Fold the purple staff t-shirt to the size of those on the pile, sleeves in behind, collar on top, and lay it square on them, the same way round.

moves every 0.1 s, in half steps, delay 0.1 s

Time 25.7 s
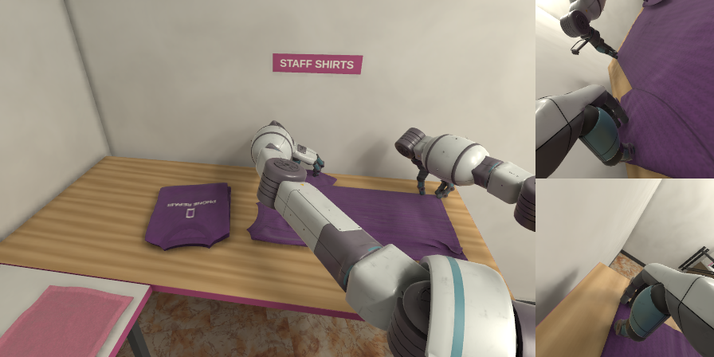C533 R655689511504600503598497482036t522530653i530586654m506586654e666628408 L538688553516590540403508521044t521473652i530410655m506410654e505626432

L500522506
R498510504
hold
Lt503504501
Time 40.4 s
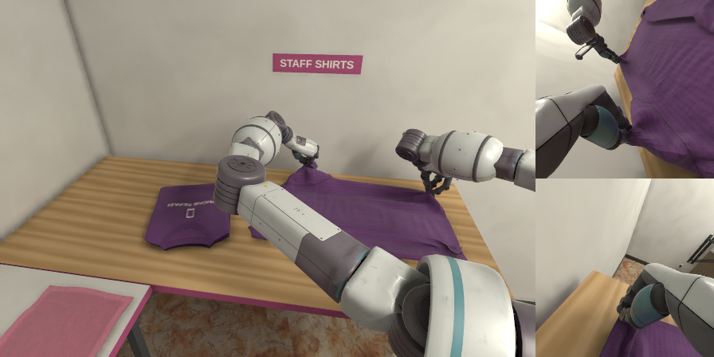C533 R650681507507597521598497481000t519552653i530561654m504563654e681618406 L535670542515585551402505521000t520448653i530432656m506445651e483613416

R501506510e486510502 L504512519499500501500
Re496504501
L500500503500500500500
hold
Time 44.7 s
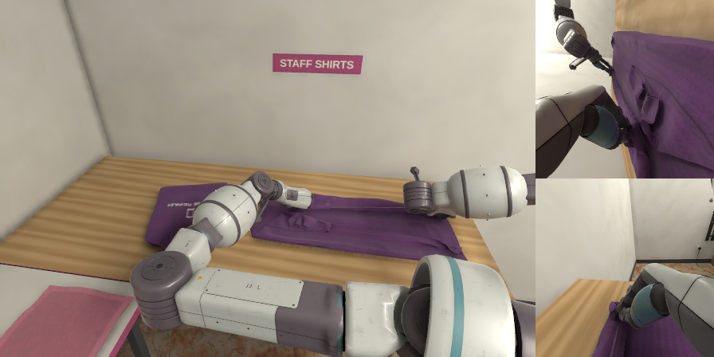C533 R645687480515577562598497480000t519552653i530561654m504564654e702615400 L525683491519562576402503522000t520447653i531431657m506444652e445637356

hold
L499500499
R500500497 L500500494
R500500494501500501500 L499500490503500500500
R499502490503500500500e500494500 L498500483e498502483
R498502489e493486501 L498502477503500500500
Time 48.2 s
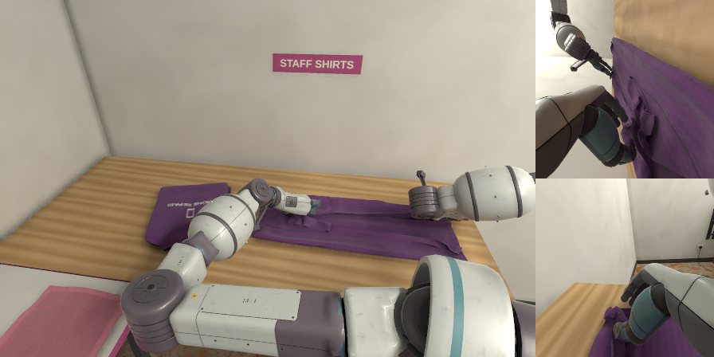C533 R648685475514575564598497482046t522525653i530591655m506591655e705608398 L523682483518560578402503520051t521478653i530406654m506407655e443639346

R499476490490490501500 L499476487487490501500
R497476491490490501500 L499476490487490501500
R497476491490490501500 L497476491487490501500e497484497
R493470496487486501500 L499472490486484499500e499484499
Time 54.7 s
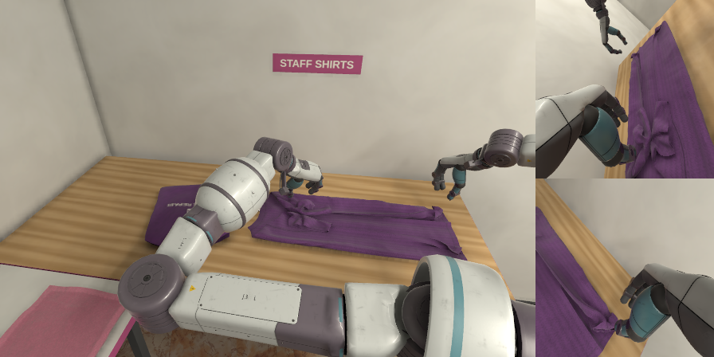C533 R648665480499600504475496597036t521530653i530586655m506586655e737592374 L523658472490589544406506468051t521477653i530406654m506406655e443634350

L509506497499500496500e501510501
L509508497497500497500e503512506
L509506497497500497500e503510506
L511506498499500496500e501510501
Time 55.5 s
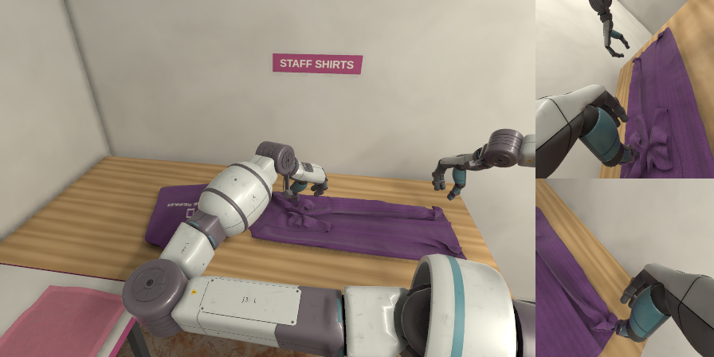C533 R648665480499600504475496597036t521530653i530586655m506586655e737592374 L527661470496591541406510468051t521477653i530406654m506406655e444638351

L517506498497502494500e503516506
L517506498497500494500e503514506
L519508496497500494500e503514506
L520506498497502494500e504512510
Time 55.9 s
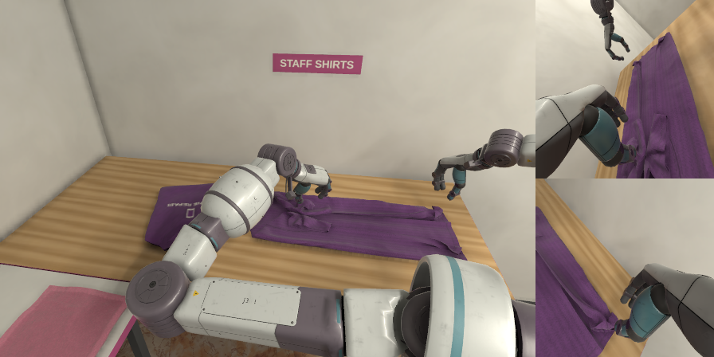C533 R648665480499600504475496597036t521530653i530586655m506586655e737592374 L531662470499592539406513468051t521477653i530406654m506406655e444641353

L521508497497502494500e504514507
L521508497496502496500e505516512
L521506497497502494500e507514513
L524506497496502493500e505516512
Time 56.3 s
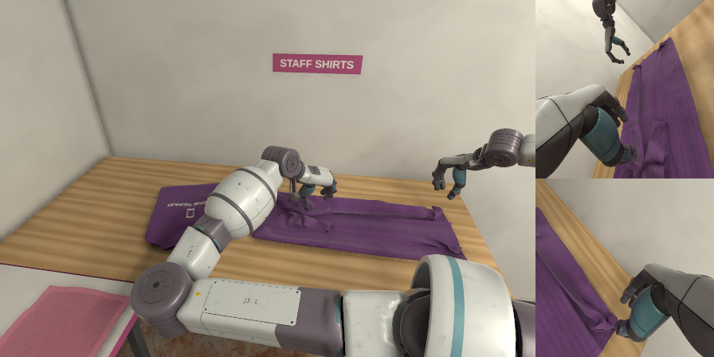C533 R648665480499600504475496597036t521530653i530586655m506586655e737592374 L536664469503593537406515469051t521477653i530406654m506406655e445644355

L524506497496502493500e507516513
L527504497496502493500e507516513
L527506497496504493500e505516512
L528504495496504493500e507516513
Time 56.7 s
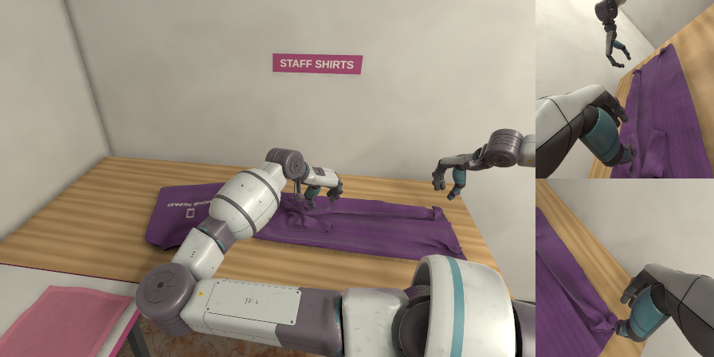C533 R648665480499600504475496597036t521530653i530586655m506586655e737592374 L541665468508594534406519470051t521477653i530406654m506406655e447647357

L528506495496504496500e508516517
L531504495496504496500e508516517
L533504497496504493500e508516517
L534502496496504493500e508514517
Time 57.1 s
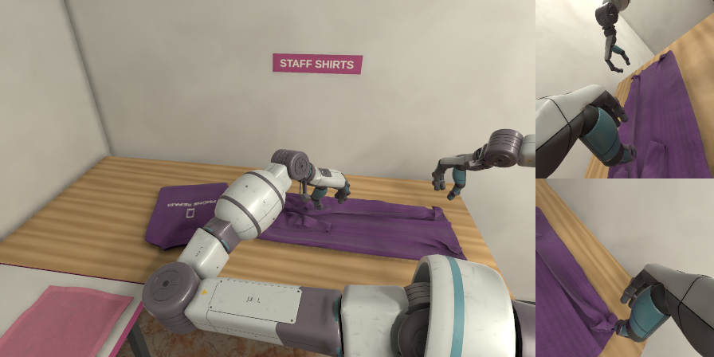C533 R648665480499600504475496597036t521530653i530586655m506586655e737592374 L548666467513594531406522472051t521477653i530406654m506406655e448650361

L534502496495504494500e509514522
L536500494496504496500e509510522
L536500494497504494500e511510520
L537500493496506493500e511512520
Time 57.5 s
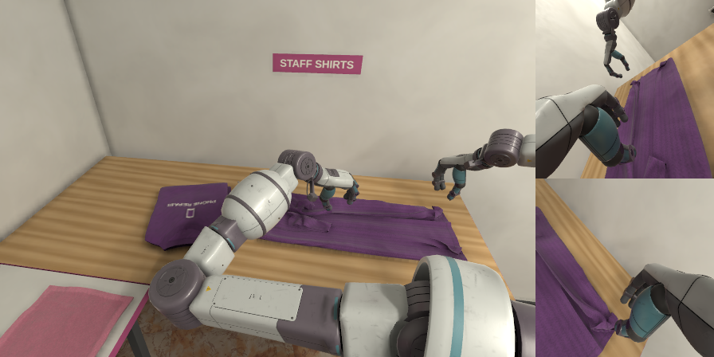C533 R648665480499600504475496597036t521530653i530586655m506586655e737592374 L555666466516595528406524474051t521477653i530406654m506406655e450652365

L537498493496506493500e512514522
L536498494496506496500e512510524
L537498493496506496500e512508524
L537498493496506496500e510508523
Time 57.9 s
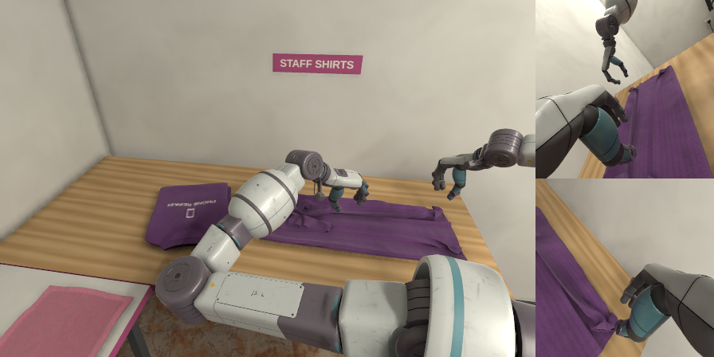C533 R648665480499600504475496597036t521530653i530586655m506586655e737592374 L563666464521595524406526477051t521477653i530406654m506406655e452654370

L539498491496506496500e512508524
L539496491496506496500e512506524
L537494490496506496500e513508523
L537494490497506497500e513508523
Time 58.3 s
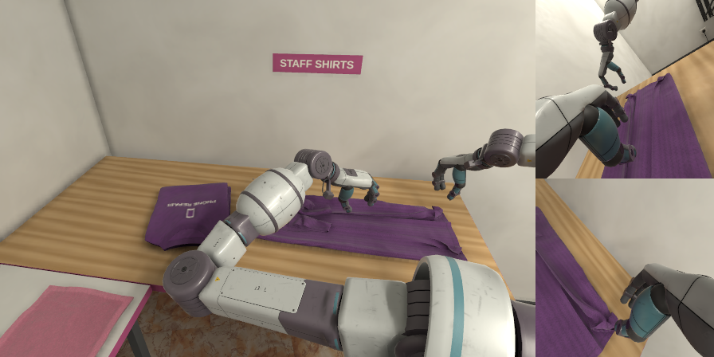C533 R648665480499600504475496597036t521530653i530586655m506586655e737592374 L570665462524595520406528480051t521477653i530406654m506406655e455654375

L537494490496506498500e513504526
L537494490496506498500e512500527
L536492491496506498500e510498526
L534494490496506498500e512498524
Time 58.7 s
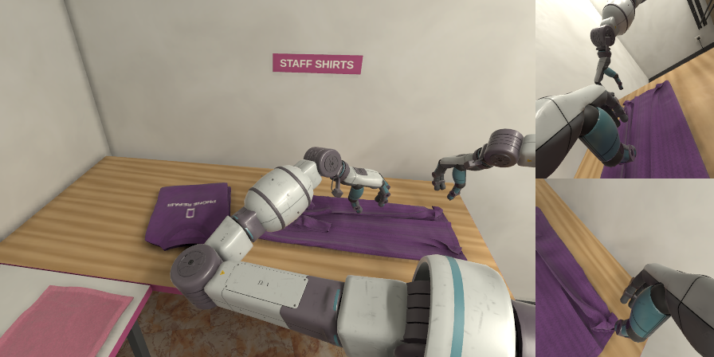C533 R648665480499600504475496597036t521530653i530586655m506586655e737592374 L577664460525595517406528483051t521477653i530406654m506406655e457655379

L534492490496506498500e512494524
L534492487496506498500e510494523
L533492488497506500500e512494524
L532492487497506500500e510492523
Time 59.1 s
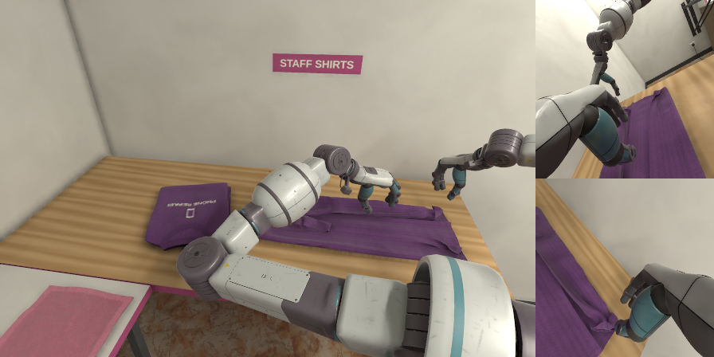C533 R648665480499600504475496597036t521530653i530586655m506586655e737592374 L585662457526596513405528487051t521477653i530406654m506406655e460653385

L530492488497506500500e510488523
L529492487497506500500e510486523
L529492487497506500500e509484522
L529492487497506500500e513486523
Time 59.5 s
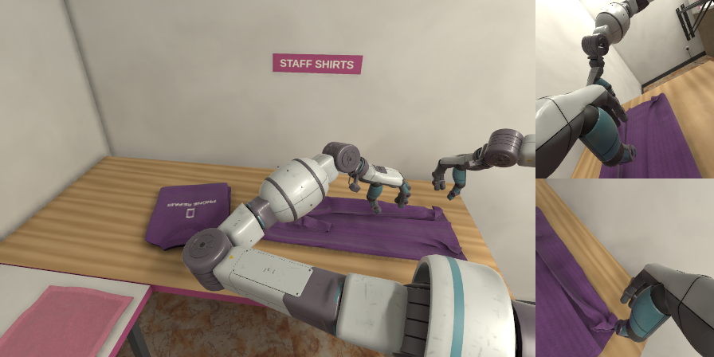C533 R648665480499600504475496597036t521530653i530586655m506586655e737592374 L591661454526596510404527490051t521477653i530406654m506406655e462651390

L527492488499506501500e513486523
L524492488497506503500e508484520
L523494487497504503500e511484520
L522492488497504503500e509482519
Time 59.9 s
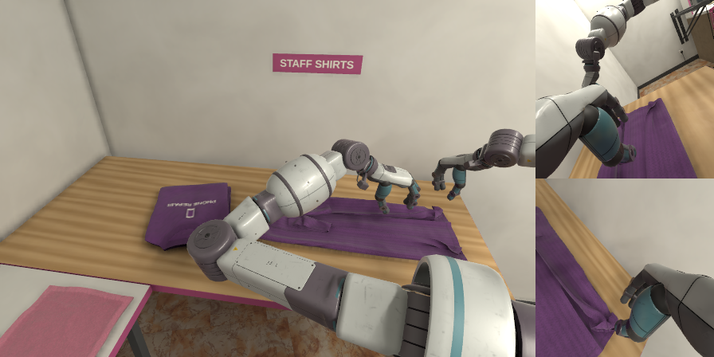C533 R648665480499600504475496597036t521530653i530586655m506586655e737592374 L596659451525597507403525493051t521477653i530406654m506406655e465648395

L520492487497504503500e508480517
L517492489497504503500e507478516
L516494488498504504500e505478514
L516494488498504504500e505478514
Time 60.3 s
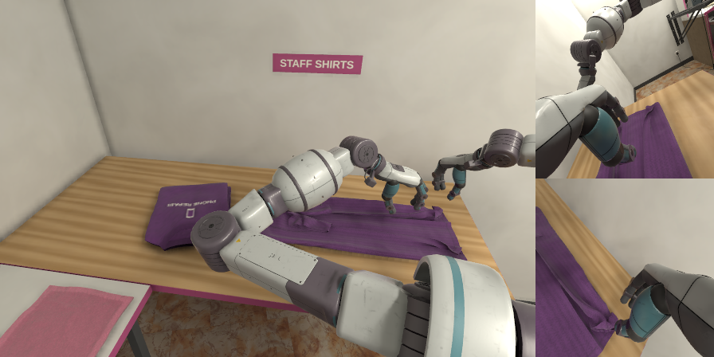C533 R648665480499600504475496597036t521530653i530586655m506586655e737592374 L600658449522597505403523495051t521477653i530406654m506406655e467643398

L515494489e505480512
L513492491497502503500e505480512
L512494489498502504500e505478512
L510496490498504504500e505478512
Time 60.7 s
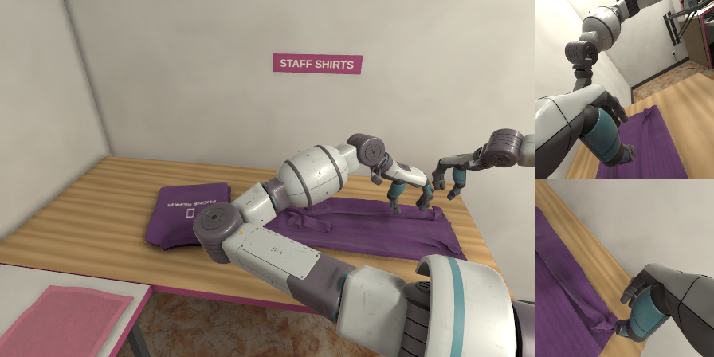C533 R648665480499600504475496597036t521530653i530586655m506586655e737592374 L602656446520598504402520497051t521477653i530406654m506406655e468639401

L510496490498502504500e508478512
L509494492498502504500e508478512
L507494490498502504500e505478509
L506496492498502504500e505478509
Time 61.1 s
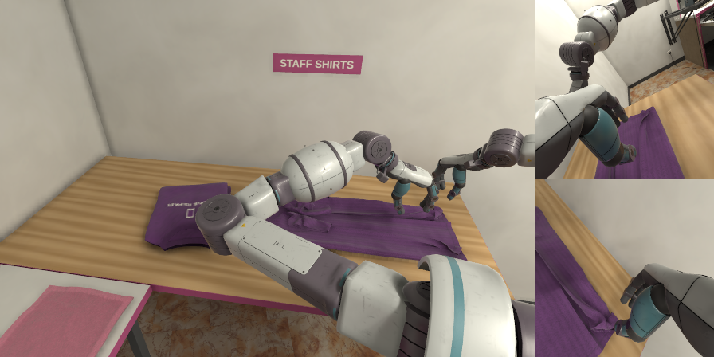C533 R648665480499600504475496597036t521530653i530586655m506586655e737592374 L604656444517599502401517498051t521477653i530406654m506406655e469635403

L504496493498500504500e503478506
L504498493498500504500e501478504
L503496494498500504500e505478506
L502496493500502506500e501478504
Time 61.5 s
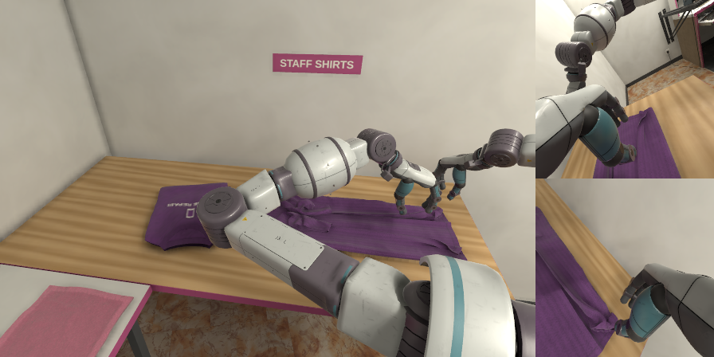C533 R648665480499600504475496597036t521530653i530586655m506586655e737592374 L605655443514599501401514498051t521477653i530406654m506406655e470630404

L502496493e504482504
L502496493500500503500e501480501
L502496496498500504500e500482503
L500496494498500504500e504484504
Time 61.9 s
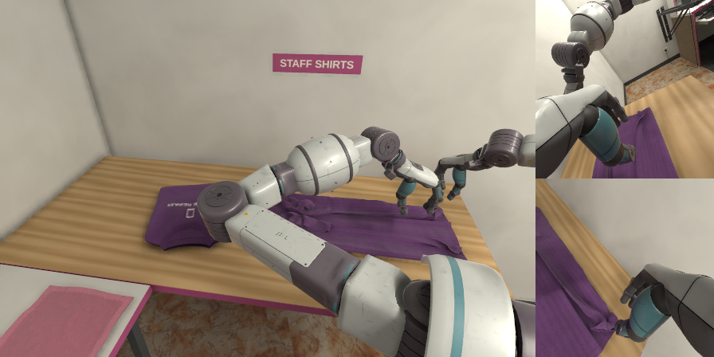C533 R648665480499600504475496597036t521530653i530586655m506586655e737592374 L605654442511599501401511499051t521477653i530406654m506406655e470626405

L500498494498500504500e503484503
Le500484500
Re496494501 L500498497500500503500
L497496497500498503500e503484500
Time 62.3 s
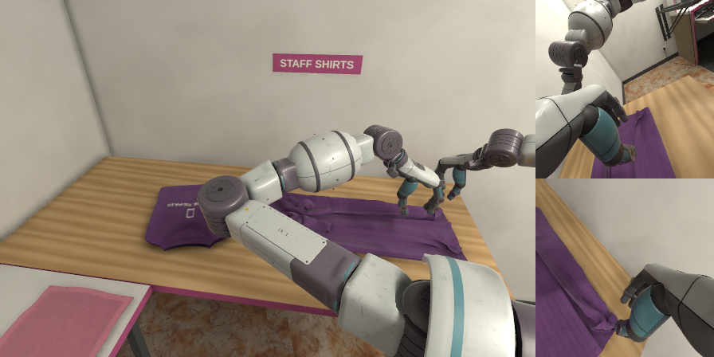C533 R648666480499600503475496597036t521530653i530586655m506586655e737592374 L605654441509600500400509499051t521477653i530406654m506406655e471623405

L497496497500498503500e501480499
L497498497500500503500e499486499
L500498497500500503500e501488501
L499498499500500503500e500488500
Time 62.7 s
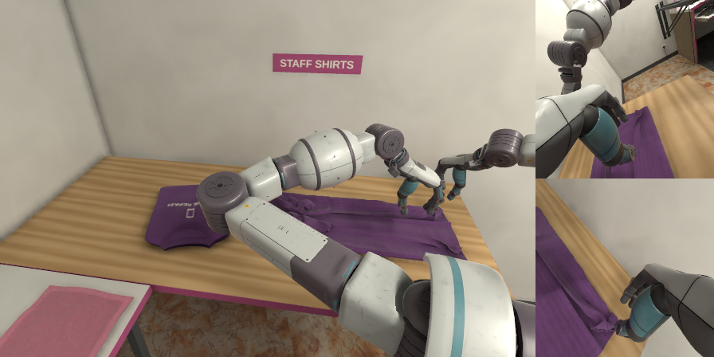C533 R648665480499600504475496597036t521530653i530586655m506586655e736591374 L604653440507600500400507498051t521477653i530406654m506406655e471620405

L499498499500500503500
L499498499500500503500
L499500499
L499500499500498503500e500488500
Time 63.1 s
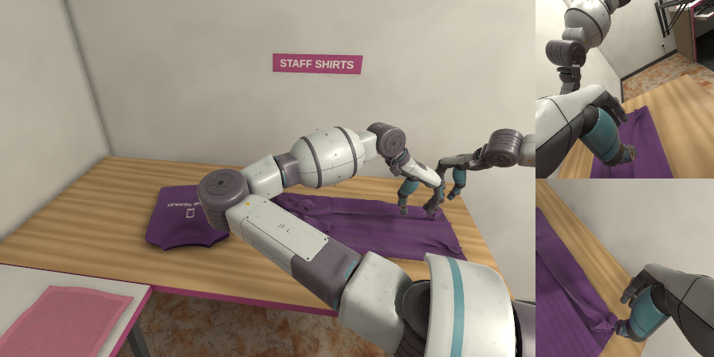C533 R648665480499600504475496597036t521530653i530586655m506586655e736591374 L604653440505600500400505498051t521477653i530406654m506406655e471619405

L499500499e497488497
Le499490499
L499498499
hold
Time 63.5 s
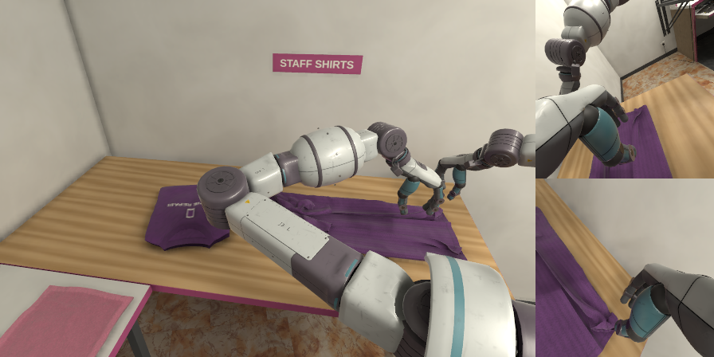C533 R648665480499600504475496597036t521530653i530586655m506586655e736591374 L604653440504600500400504497051t521477653i530406654m506406655e471617405

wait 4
R503500500
R504500499 L503500500 B500500501
R509500497 L506500500 B500500503
R511500498500502500500 L511500500499502501500 B500500504
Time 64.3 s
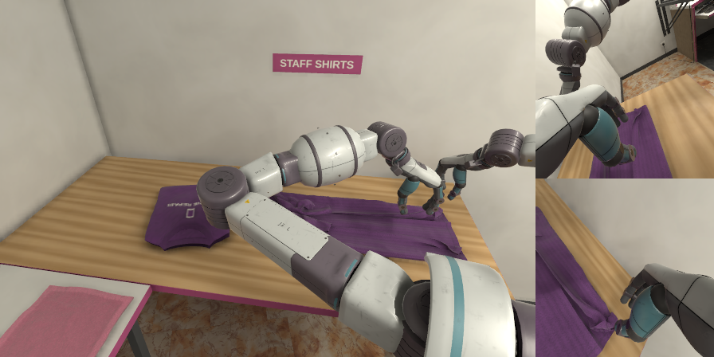C533 R648665480499600504475496597036t521530653i530586655m506586655e737591373 L604653440504600500400504497051t521477653i530406654m506406655e471617405

R517500498 L514500501 B500500506
R521500497500504500500 L517500501500504500500 B500500507
R526500495500504500500 L518500499 B499500509
R529500493499504499500 L521500499500504500500 B499500510
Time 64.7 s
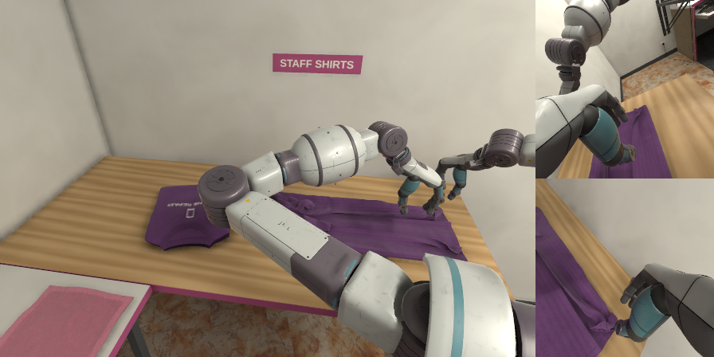C533 R648665480499600504475496597036t521530653i530586655m506586655e737591374 L604653440503600500400503497051t521477653i530406654m506406655e471617405

R533500491499504499500 L527500500500506500500 B500500512
R536500491500506500500 L530500500500506500500e522490523 B500500513
R543502493500508500500 L532502503500506500500e522488523 B500500514
R546500490500506500500 L535500500500506500500 B500500515
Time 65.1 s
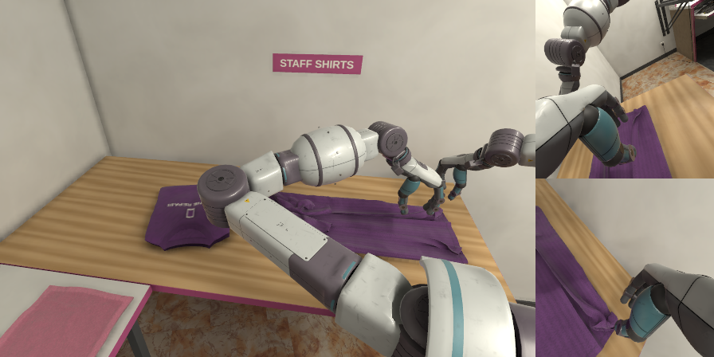C533 R648666480499600504475496597036t521530653i530586655m506586655e738591375 L604653440503600500400503497051t521477653i530406654m506406655e471615405

R549498488500506500500 L537500498500508500500 B500500517
R550500489500508500500 L541500500500508500500 B499500518
R553500489500508500500e529498470 L544500500500508500500 B499500519
R556500486500508500500e529494467 L545500499501508499500 B499500520
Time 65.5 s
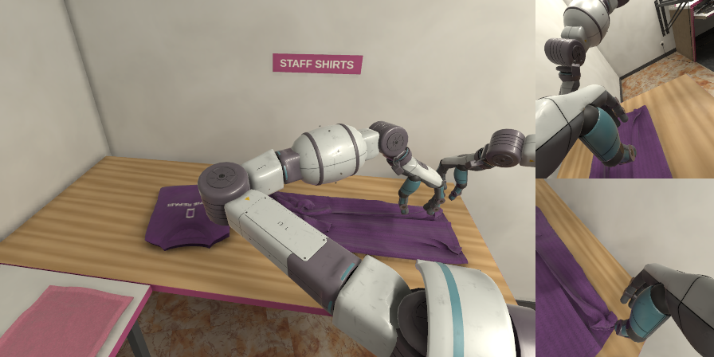C533 R649665480499600504475496597036t521530653i530586655m506586655e740592376 L604653440503600500400503498051t521477653i530406654m506406655e472614405

R560498485500508500500 L548500499501508499500 B500500521
R563500485499510499500 L548500499500508500500e538490535 B500500522
R564500487499510499500 L552500500500510500500e540488537 B500500523
R566502485500510500500 L552500500500510500500e544490538 B499500524
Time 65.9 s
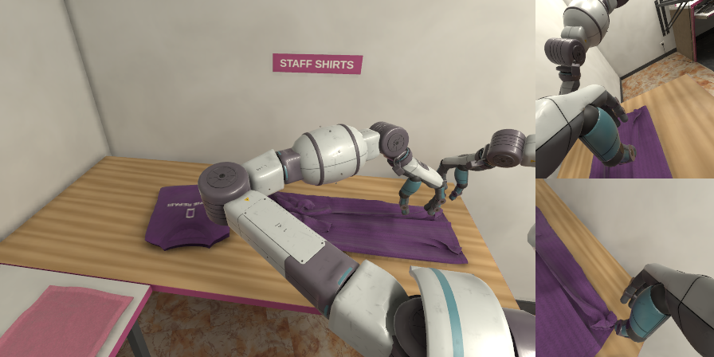C533 R649665480499600504476496597036t521530653i530586655m506586655e741591377 L605652440503600500400503498051t521477653i530406654m506406655e472612404

R569502483500510500500 L554502499499510499500e545496540 B499500524
R571498486500510500500 L555498498499510499500 B499500525
R571500483500510500500 L557500499500510500500 B500500525
R573500484500510500500 L558500501501510499500 B500500526
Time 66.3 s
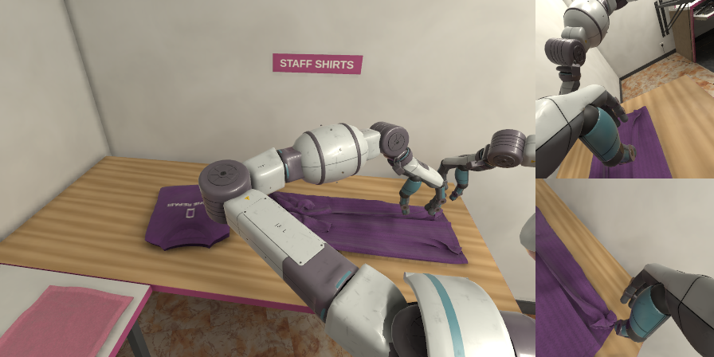C533 R649665480499600504475496597036t521530653i530586655m506586655e743593378 L605653439503600499400503498051t521477653i530406654m506406655e473612403

R573500484499510499500 L559502499501510499500 B500500526
R574500483499510499500e540504455 L558500498500510500500e544492538 B499500527
R573498481500512500500e540502452 L558498498500512500500e550490539 B499500526
R574500480500512500500e541506451 L558498498500512500500e547492536 B499500526
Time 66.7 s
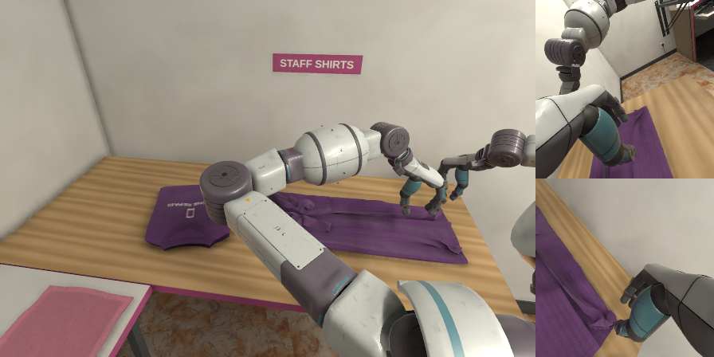C533 R650665480499600504475496597036t521530653i530586655m506586655e745595379 L605653440503600500400503498051t521477653i530406654m506406655e473611401

R574500483500510500500e541512453 L559502499500510500500e548498540 B499500526
R576502484499510499500e541512453 L559502499500510500500e548498540 B499500527
R573500484499510499500e540512452 L559500499500510500500e547498536 B500500526
R570500481500510500500e540514452 L557500499501510499500e547498536 B500500526
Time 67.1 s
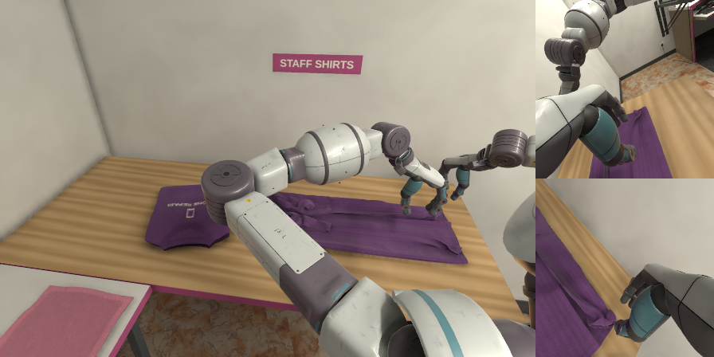C533 R650665479499600504476496597036t521530653i530586655m506586655e746597379 L605653439503600500400503498051t521477653i530406654m506406655e475610399

R571500483500512500500e540516452 L557500499501510499500e545500534 B500500525
R570500484500512500500e538516453 L557500499500510500500e545498534 B499500525
R567500484500510500500e537516455 L554500499500510500500e543500534 B499500524
R566500485499508499500 L552498498500510500500e543502531 B499500524
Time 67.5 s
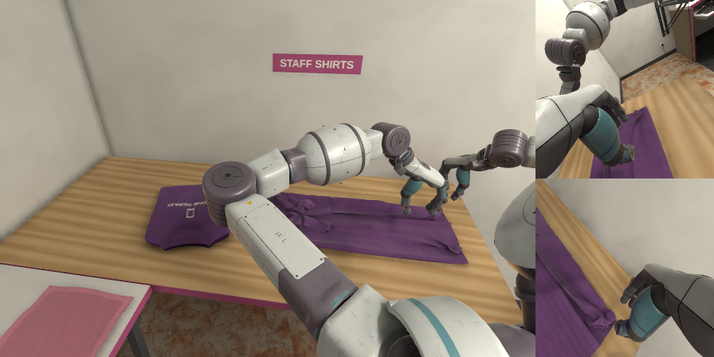C533 R651665479499600504476496597036t521530653i530586655m506586655e747600379 L606653440503600500400503498051t521477653i530406654m506406655e476610398

R564498484499508499500 L551498499500510500500e541500530 B500500523
R560500485500510500500 L548500499500510500500e540500528 B500500522
R559502487500510500500 L547502500500508500500e539498527 B500500521
R557500488500508500500 L545500499501508499500e537500525 B499500520
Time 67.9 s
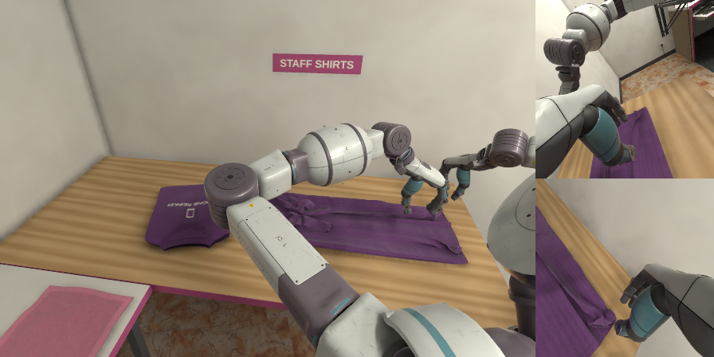C533 R651665479499600504476496597036t521530653i530586655m506586655e748604380 L606653440503600500400503499051t521477653i530406654m506406655e477610395

R554498488500506500500 L543500499501508499500e532502522 B499500519
R550498486500506500500 L540500499499508499500e530500521 B499500518
R546500487499508499500 L538500500499506499500e529498519 B500500517
R543502490499508499500 L535500500500506500500e529500519 B500500516
